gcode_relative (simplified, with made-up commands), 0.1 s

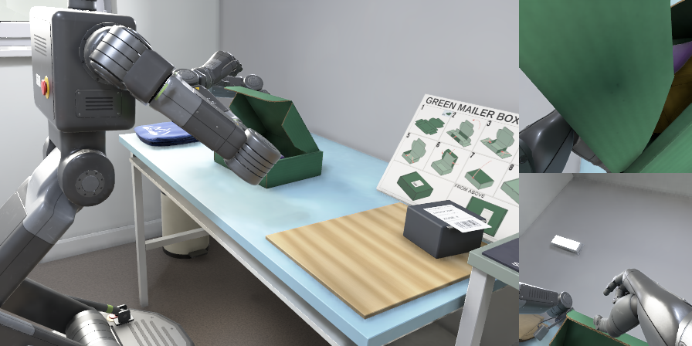R 429 45 1052, 77 45 -45, 49 3 87, 25, tips 15 19 124, 15 75 125, 7 44 74, -10 41 66, -22 39 59. L 655 56 818, 35 -25 -90, 7 97 -24, 68, tips 15 12 123, 16 -98 126, 7 -44 75, -10 -40 66, -22 -39 59. Base. Camera -265 -1150 1253, 53 78 -34, 84 -55 4

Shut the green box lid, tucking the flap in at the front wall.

T1 G91 G1 X13.4 Y0.6 Z1.4 A0.1 B3.0 C0.2 S24.8
T2 G91 G1 X-0.3 Y1.4 Z0.0 A0.0 B0.0 C0.5 S67.8
